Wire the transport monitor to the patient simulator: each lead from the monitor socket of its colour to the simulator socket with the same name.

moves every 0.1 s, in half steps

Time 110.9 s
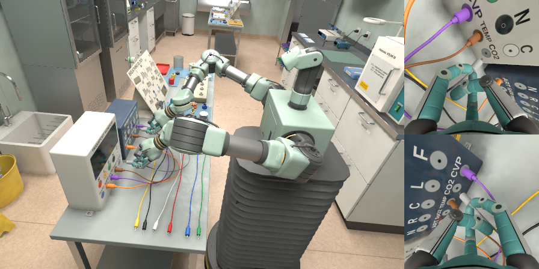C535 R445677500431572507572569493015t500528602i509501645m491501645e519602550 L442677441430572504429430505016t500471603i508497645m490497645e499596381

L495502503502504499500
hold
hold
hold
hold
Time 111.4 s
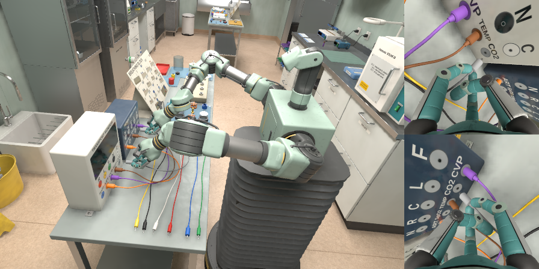C535 R444677500431572505572569494015t500528602i509501645m491501645e519602550 L441677441431572505428430505016t500471603i508497645m490497645e499597381

R502498499
L503498496
R501498497
hold
hold
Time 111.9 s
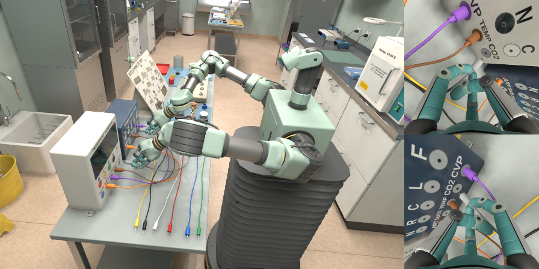C535 R444677500431572505572569494015t500528602i509501645m491501645e518603550 L441677441431572505428431505016t500471603i508497645m490497645e499597381

hold
R496500500502498495500 L492498498499500498500
R487504501502498492500 L480498497499500494500
R482502501501498493500 L477498496
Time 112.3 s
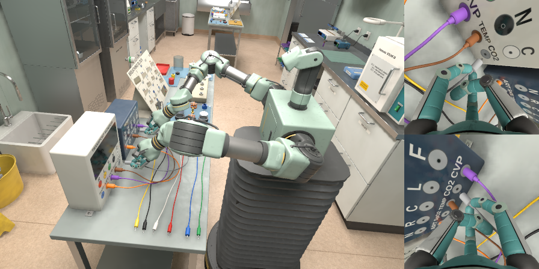C535 R443677500433574505574567494015t500528603i509501645m491501645e518602549 L440677441432573505427431506016t500471603i508497645m490497645e499597381

R484500500 L481498499e497508506
R484498500 L486498499e497508506
R486496499 L484496500e498506508
R488496500
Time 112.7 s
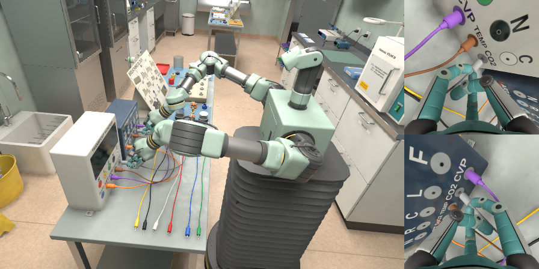C535 R440678500434575505575566494015t500528602i509501645m491501645e517603548 L436677441433574505426433506016t500472603i508497645m491497645e499598381

hold
hold
hold
hold
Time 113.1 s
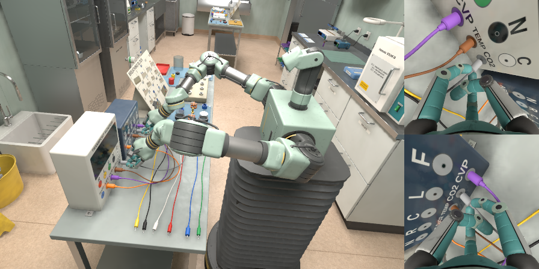C535 R439678500434575505575566494015t500528603i509502645m491502645e517603548 L436677441433574505426433506016t500471603i508497645m490496645e499598382

R491496500 L491498500
R483496502 L482498501
R476492502 L475496500
R471492502e491496484 L472494499
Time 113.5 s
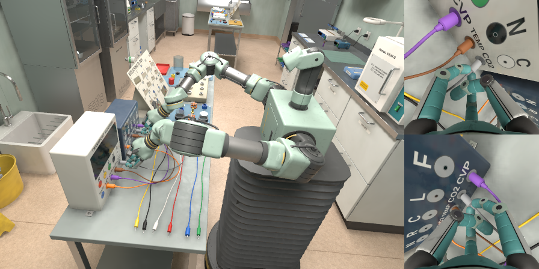C535 R438678500434575505575566495016t500528602i508504645m491504645e517604547 L434677441433574505426433506018t500471603i508494645m490494645e498598382

R469490501e490496483 L470490499
R464488501i486493492m515493492 L468490500
R471490502 L471488498501500502500
R478488501i485492492m514492492 L476490497
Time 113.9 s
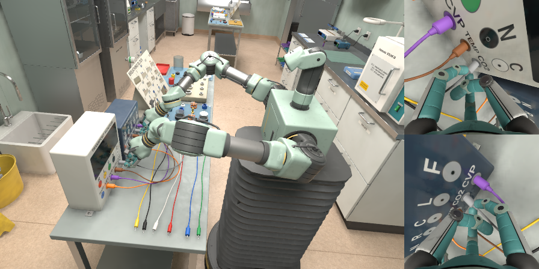C535 R436676500435576505576565494020t500528602i509509646m491509646e516603545 L432676442434575505426434506023t500471603i509488646m491489646e498599383

R489496501 L489498497
R500504500 L501506497
R509506500 L510508497
R513506499 L513506495i486508492m514508493
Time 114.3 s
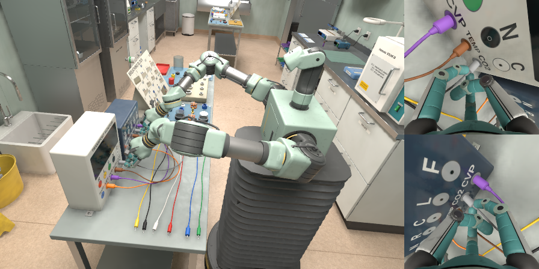C535 R437677500435576505575566494018t500528603i509507646m491507646e516603546 L433677441433574505426433506019t500471603i509492645m491492646e498599383

R511502499 L510502497
hold
hold
hold
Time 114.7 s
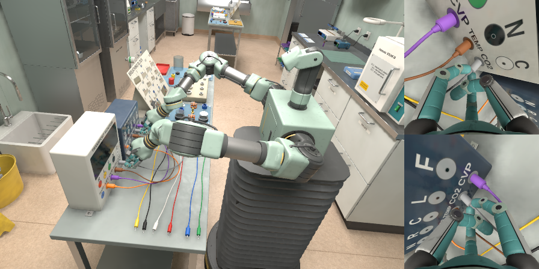C535 R437678500434575505575566494016t500528602i508503645m491503645e516603547 L434677441433574505426433506017t500472603i508495645m491495645e498599382

hold
hold
hold
R503494498
hold
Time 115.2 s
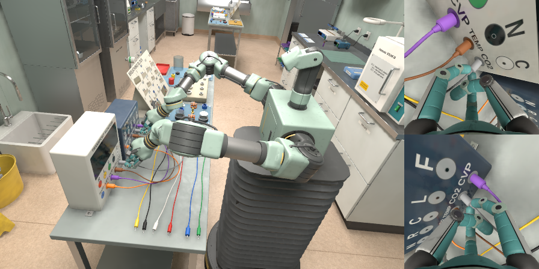C535 R438678500434575505575566494015t500528603i508503645m490502645e517603547 L434677441433574505426433506017t500471603i508495645m490495645e498598382

R505494497
hold
hold
hold
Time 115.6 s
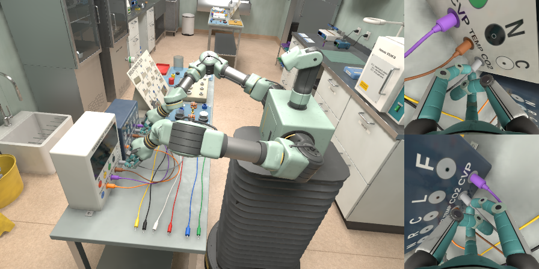C535 R438677500434575505575566494015t500528602i508503645m491502645e517603547 L434677441433574505426433506017t500471603i508495645m490495645e499598382

Li504497499m496497500
Li513492498m490494499
Lm487492498
Lm491495500
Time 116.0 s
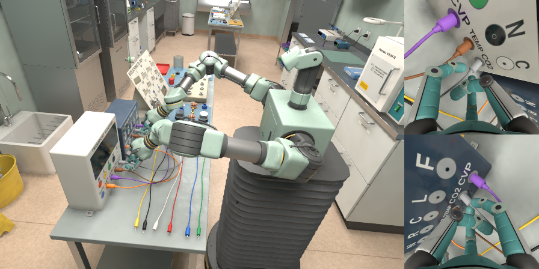C535 R438677500434575505575566494015t500528603i508502645m491502645e517603547 L434677441433574505426433506032t500471603i518489642m481490644e499598382

Li500501503m501500502
Li496503504m506503502
Li495503503m507503501
Li496503501
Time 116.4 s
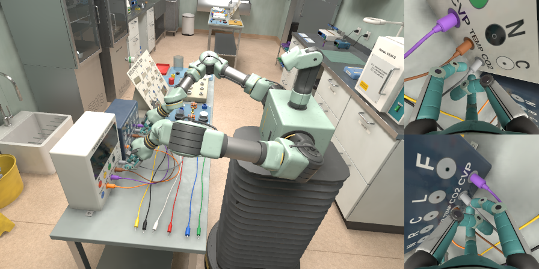C535 R438677500434575505575566494015t500528602i508502645m491502645e517603547 L434677441433574505426433506027t500471603i515491646m485491646e499598382

hold
hold
Ri510506499m490506499
Ri513508498m487508498
Ri513507498m487507498
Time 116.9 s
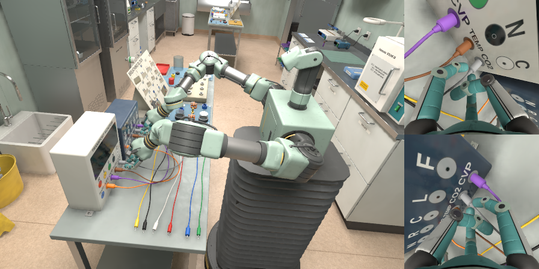C535 R438677500434575505575566495024t500528602i514506644m485505643e517602547 L434677441433574505426433506025t500471603i514492646m486492646e499598382

Ri506504501m494504501
Ri498500503m503500503
Ri494499503m507499503
Ri494498502
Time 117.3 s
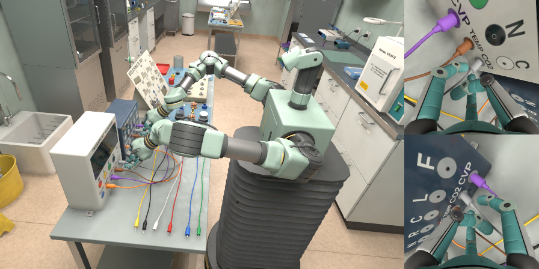C535 R438677500434575505575566494030t500528603i518509646m482509646e517602547 L434677441433574505426433506024t500472603i514492646m486492646e498598382

hold
Rm502499500
hold
Ri499500500
hold
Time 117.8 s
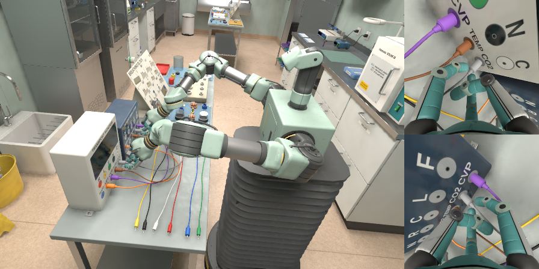C535 R438677500434575505575566494024t500528602i514508647m486508646e517603547 L434677441433574505426433506024t500471603i514492646m486492646e498598382

hold
R521484500500504500500 L520484491500496500500
R544468501500510500500 L543470483500488500500
R571454504503522501500 L569454468500476500500e518446495
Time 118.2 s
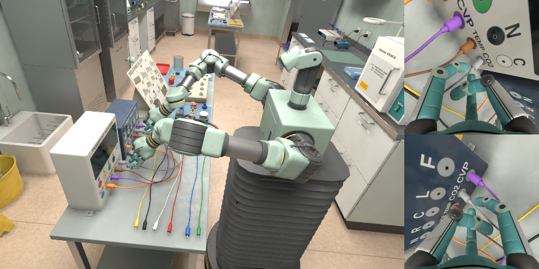C535 R442674500434575507575566492024t500528602i513508647m486508646e518601548 L438675440433574503426433503025t500471603i514492646m486492646e499596381

R590450505503534501500 L588452456500466500500e521438500
R601458508503546501500 L597458440498452501500
R603470512501556502500e496450463 L597470428498442501500
R599482514503560501500 L594482423498436501500
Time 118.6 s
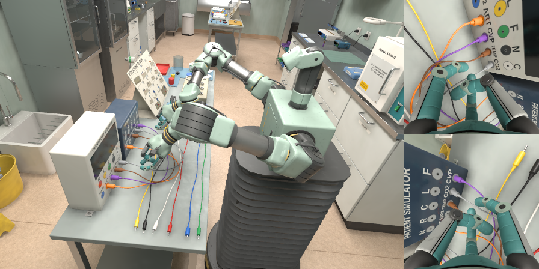C535 R459668503438574525569567473024t500528603i513508647m486508646e519592546 L454668429434573483429432482024t500472603i514492646m486492646e503585381

R596488516503564501500 L589490421500434500500
R596490516503564501500 L589492421499434498500
R597492517503564501500 L588492419497434499500
R599494518503564501500 L591494417497434499500
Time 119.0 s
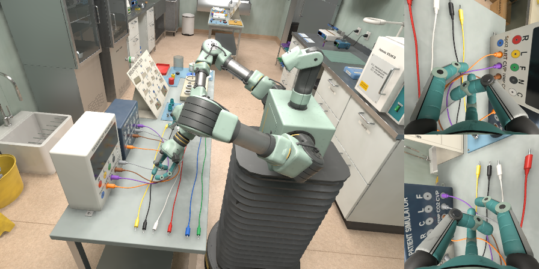C535 R476666506451573547553568450024t500529602i513508647m486508646e517586537 L469667414445573459441432457024t500471603i514492646m486492646e505581382

R602496519502564499500 L592496415498432501500
R602498519501564502500 L595498411498432501500e504498477
R602500519501562502500 L595500411498434501500
R597506519503560501500 L592506415497438499500
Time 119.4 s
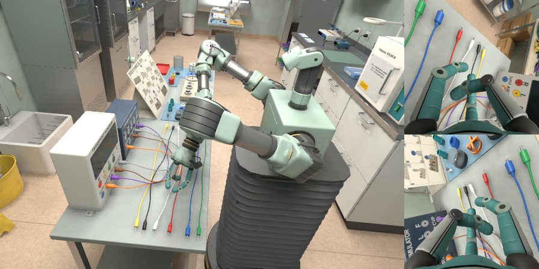C535 R494667510472573563530569434024t500528602i513508647m486508646e515586533 L486667398465572440463431438024t500471603i514492646m486492646e506580379

R590514519502556499500 L584516421499440498500
R575530516502550499500 L572530433499446498500
R562544514502546499500 L559542445500452500500
R545554512501538502500 L542552461498460501500
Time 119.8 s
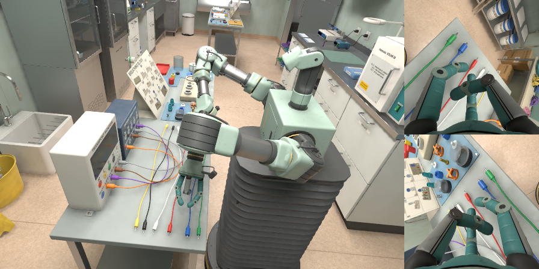C535 R507672513492572569509569429024t500528603i513508647m486508646e512593533 L498672386486572432485431429024t500471603i514492646m486492646e505586371

R533556507501530502500 L528554473498468501500
R521550505501522502500 L516550484500476500500
R515540503500516500500 L511538491500484500500
R508522502 L507522496
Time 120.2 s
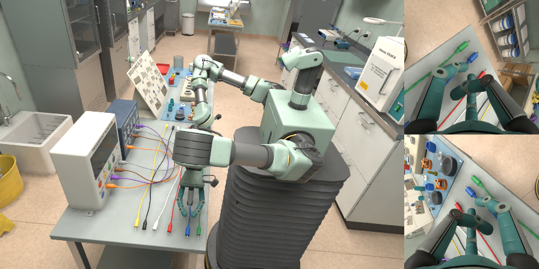C535 R511681514501572570499570428024t500528602i513508647m486508646e509603533 L501681383496572431495431428024t500471603i514492646m486492646e502595368

L505508497500496500500
R503500501
hold
hold
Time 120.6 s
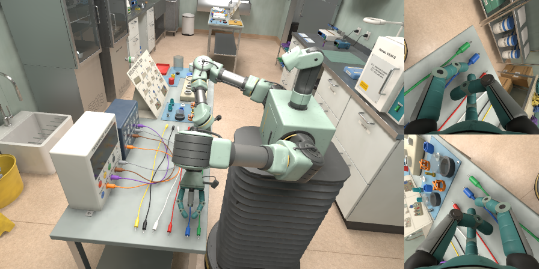C535 R512682514501572570499570428024t500528603i513508647m486508646e509605534 L502681383496572431496431428024t500471603i514492646m486492646e502596368

R502498499 L501498502
hold
hold
R500498500
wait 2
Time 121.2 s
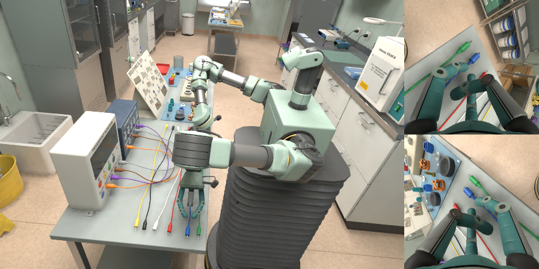C535 R511682514501572570499570428024t500528603i513508647m486508646e509605534 L502682383496572431496431428024t500471603i514492646m486492646e502596368

hold
hold
hold
R505512513500502500500 L500514484
R505526525 L501528470498502501500e499534473
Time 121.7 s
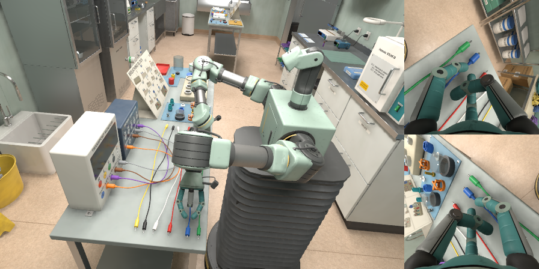C535 R511683515502572570498570428024t500529602i513508647m486508646e509605534 L501683382496572431496431428024t500471603i514492646m486492646e502596368

R506534531 L502534462e500540463
R504528528 L501526470e501532470
R504518520 L500518479501500502500e502518483
R503512514 L501512486
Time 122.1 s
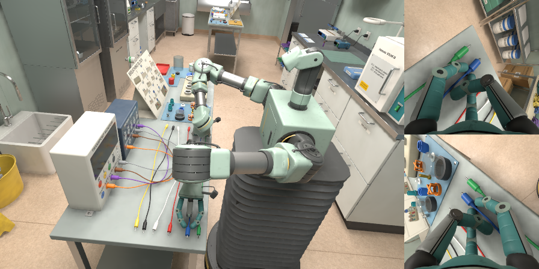C535 R512688519502572570498570428023t500528603i513507646m486507646e510609538 L501688376496572430496430428024t500472603i514493646m487492646e502602362

R502506508
Ri501502501m501501501 Li499499501m500499501
Ri503504502m501503502 L502502499i500497503m499498503
Ri504506503m500505503 Li500496503m499497504
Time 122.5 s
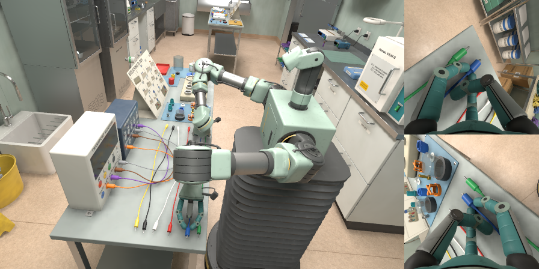C535 R512688520502572570498570428021t500528603i512506646m488505646e511609539 L501688376495572431496430428021t500471603i512494646m487494646e502602362

Ri505508504m499508504 Li501494503m498495504
Ri506509504m497510504 Li503492503m497493504
Ri506511504m496511503 Li499494502m501495502
Li482506490m519507488
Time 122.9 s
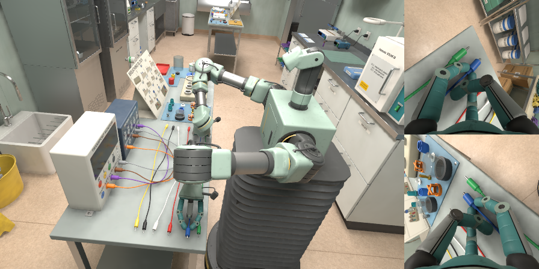C535 R512688520502572570498570428022t500528602i513507647m489507647e511609538 L501688376495572430496430428020t500471603i511494647m489495648e502602362

hold
Li486505491m516505490
Ri501501500m498501500 Li486502493m514502493
Rm496502499 Li486501493m514501493
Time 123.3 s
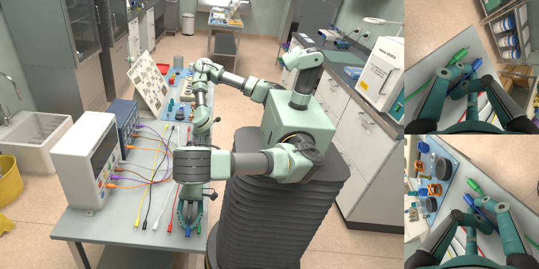C535 R512688520502572570498570428021t500528603i513506646m488506646e511609538 L501689376495572431496430428016t500471603i509497645m491498645e502603362

Ri502502500m495503499
Ri503505502m494506501
Ri504507503m494507503
Ri505509504m495508505
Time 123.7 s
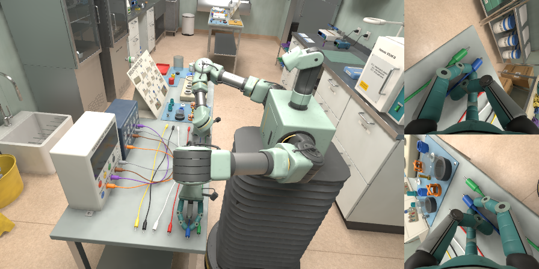C535 R512688520502572570498570428023t500528602i512506646m486507645e511609539 L501689376495572431496430428016t500471603i509497645m491498645e502603362

hold
hold
Ri501502501m501501502
Ri501503501
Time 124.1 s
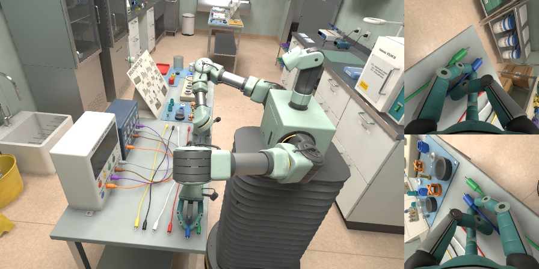C535 R512688520502572570498570428022t500529602i513506646m487506646e511609539 L501689376495572431496430428016t500471603i509497645m491498645e502603362

Rm501503502
Ri501505502m500505502
Ri501507502m499507501
Ri501509502m498510501 L502496503
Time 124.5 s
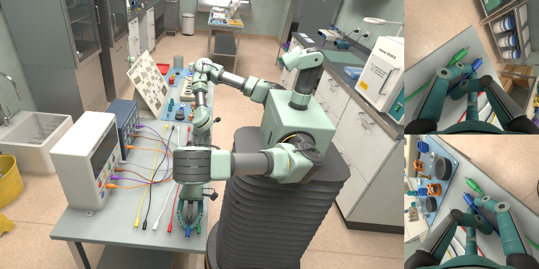C535 R512688520502572570498570428022t500528603i513506646m487506647e511609538 L501689376495572431496430428016t500472603i509497645m491498645e502603362

hold
hold
L501498502
hold
hold
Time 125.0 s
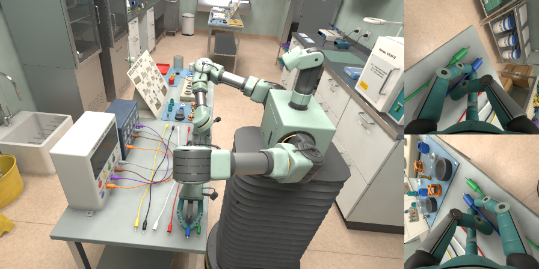C535 R512688520502571570498570429023t500528602i513507646m487507646e511609539 L501688376495572431496430428016t500471603i509497645m491498645e502603362

L501498502
Ri487492494m512493495
Ri481489489m520489489
Ri483490490m517490490
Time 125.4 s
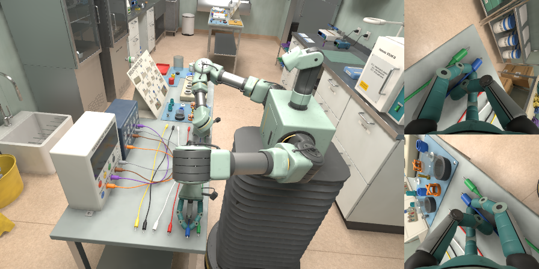C535 R512689520502572570498570428015t500528603i509501644m491501644e511609539 L501689376495572431496430428016t500472603i509497645m491498645e502603362

Ri485495492m516495492
Ri485499493m515499493
hold
hold
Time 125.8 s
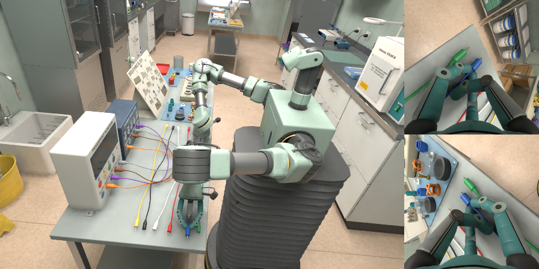C535 R512689520502572570498570428015t500528603i509501645m491501645e511609539 L501688376495572431496430428016t500471603i509496645m491497645e502603362

hold
hold
hold
hold
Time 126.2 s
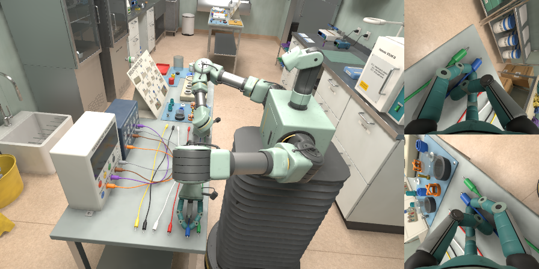C535 R512689520502572570498570428015t500528602i509501645m491501645e511609539 L501688376495572431496430428016t500471603i509496645m491497645e502603362

R496474497 L497474504
R489448492500498500500 L490448508500502500500
R473416488500494500500 L474416515500508500500
R456404483500486500500 L458404519500516500500
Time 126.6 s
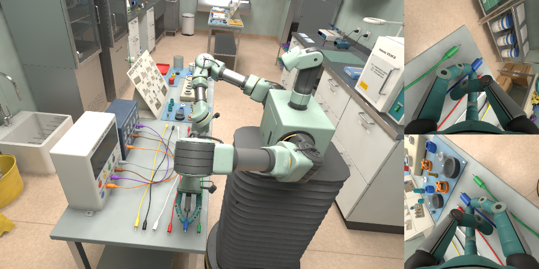C535 R509680519501572570500570428015t500528602i509501645m491501645e512603538 L498679378494572431494431428016t500471603i509497645m491498645e503597362

R428408478500472500500 L431408524500530500500
R408426471500458500500 L412426526500542500500
R404452466500446500500 L408452524498554501500
R411472463501442502500 L415474520498560501500
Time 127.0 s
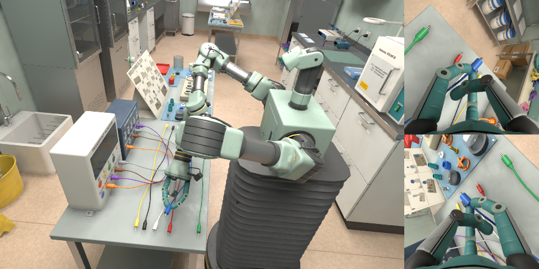C535 R493668514484572567518569430015t500528603i509501645m491501645e514590534 L483668383476572435476430432016t500471603i509497645m491498645e507584365

R425486459501438502500 L429488516498564501500
R435492456501438502500 L439492513500564500500
R441494455501438502500 L442492511501564502500
R443496454501440502500 L444494510501564502500
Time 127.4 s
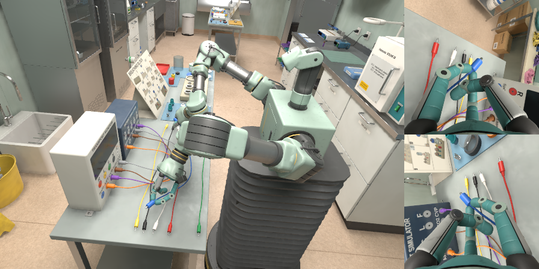C535 R480667506460571557542570442015t500528602i509501645m491501645e514587531 L471666385453572448452430447016t500472603i509497645m491498645e510581362

R441498451498440501500e501498502 L445498512501564502500
R439500447498440501500 L447500516500564500500
R436504442498438501500 L446504518500562500500e515516453
R436510437501438502500 L445510521498562501500
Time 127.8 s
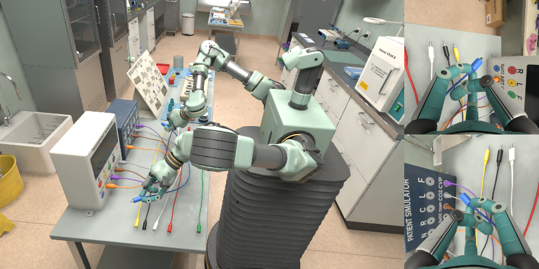C535 R468667496442572538560570461015t500528603i509501645m491501645e514586531 L460667389438572469435430469016t500471603i509497645m491498645e513583353

R435516433500440500500 L446514526501560502500e510546444
R434518431500444500500 L447518527501560502500e509570433
R433522437500448500500 L443522525501554502500e506578437
R431526445499454503500 L440526520500548500500e500570459
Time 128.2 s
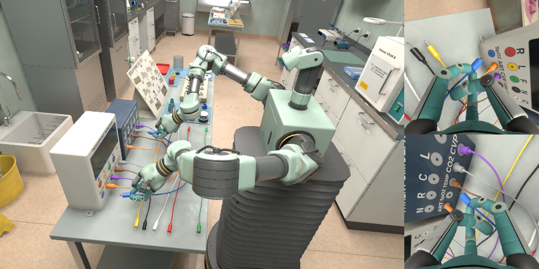C535 R455671484432572518570570483015t500528602i509501645m491501645e512592532 L450671394431572493429430493016t500471603i509497645m491498645e514592343

R435528461499464503500 L441528517500538500500
R440528474498472501500 L446526514500528500500
R451524486498480501500 L457524513501520502500e490548494
R463518491498486501500 L465518508501514502500e491544496
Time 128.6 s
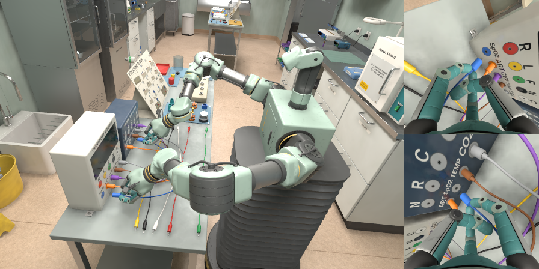C535 R445676479430571506571570495015t500528602i509501645m491501645e510599532 L440676397430572505428430505016t500471603i509497645m491498645e513600341

R481510495
hold
hold
L503496501
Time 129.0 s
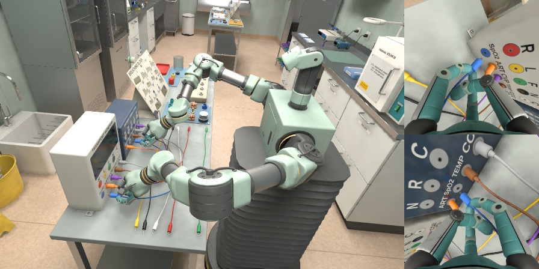C535 R443677478430571504571570496015t500528603i509501645m491501645e509601532 L438677397430571506429430507016t500471603i509497645m491498645e513603340

hold
L501498502
hold
R502498503
L502498503
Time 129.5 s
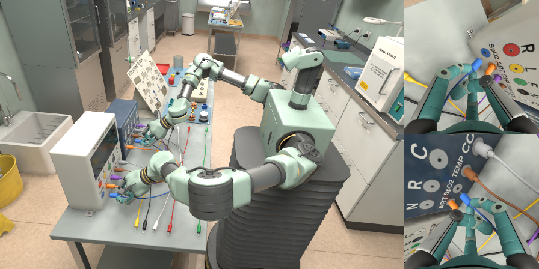C535 R443677478430571504571570496015t500528602i509501645m491501645e509601532 L438677397430571506429430507016t500472603i509497645m491498645e513604340

hold
hold
hold
hold
hold
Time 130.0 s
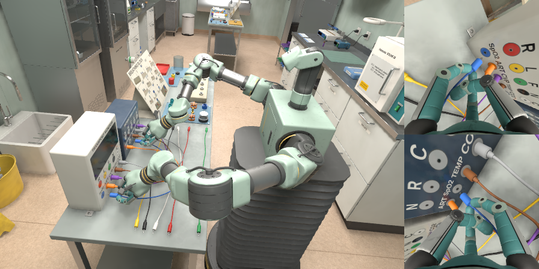C535 R443677478430571504571570496015t500528603i509501645m491501645e509602532 L438677398430571506429430507016t500471603i509497645m491498645e513604340

R494498501500500496500 L492496498500500496500
R487500501501498493500 L483496498500500491500
R482500501 L478494498
R484500500 L482496501500502496500
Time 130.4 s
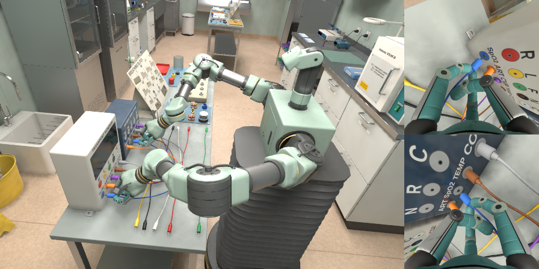C535 R440678478432573504573568496015t500528602i509501645m491501645e509602532 L435677397433574506426433507016t500472603i509497645m491498645e512603341

R485498502 L485496502
R485496502 L486498503
R489496501 L490496503
hold
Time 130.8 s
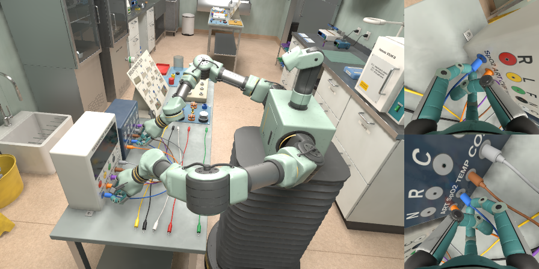C535 R438678478432573504573568497015t500528603i509502645m491502645e509603531 L433677397434575507426433507016t500471603i509496645m491497645e511603342

hold
hold
hold
R490498503 L490498499
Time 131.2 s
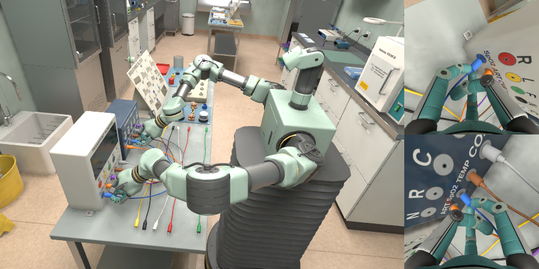C535 R438678478432574504573568497015t500528602i509502645m491502645e509603531 L433677397434575507426433507016t500471603i509496645m491497645e511603343

R481496503 L482498501
R475494505 L475496500
R471492505 L471492502
R466490505 L469490501
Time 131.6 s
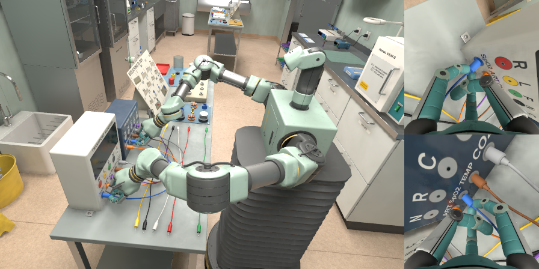C535 R436677478433574504574567497018t500528602i509507645m491507646e508603530 L430677397434575507426434507018t500471603i509493646m491493646e510604344

R463490504i485492492m515492492 L467492502
R466488505i485491492m515492492 L471490502
R477492504 L477492499
R487498505i485490491e500494496 L488500500
